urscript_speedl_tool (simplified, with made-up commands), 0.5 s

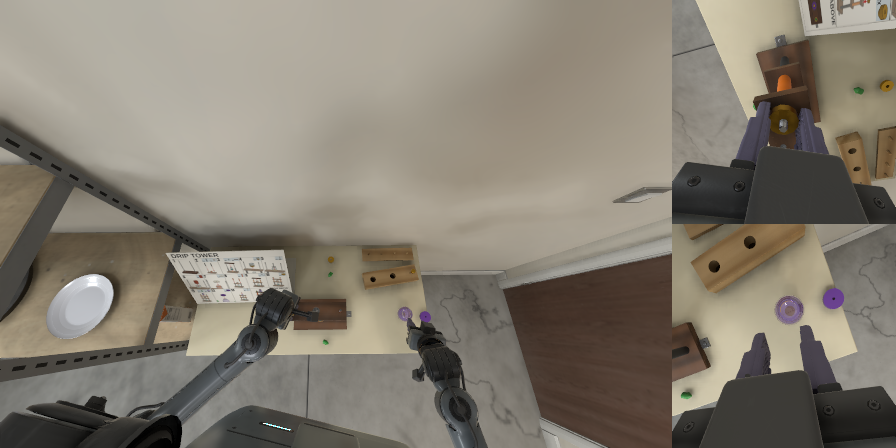R 266 814 -3, 8 91 41, 98 0 -19, 33. L -145 772 38, 0 100 0, 41 0 91, 29. Base. Head 11 66. Camera 1037, 0 91 41, 100 0 0

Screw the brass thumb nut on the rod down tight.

right: speedl(in_tool([0.000, 0.000, 0.000, 0.00, 0.00, 0.00]), a=5)
right: rq_move(165)
left: speedl(in_tool([0.000, -0.001, 0.000, 0.00, 0.00, 2.06]), a=5)
left: rq_move(255)
set_base([0.000, 0.000, 0.000])
set_head([0.00, 0.00])
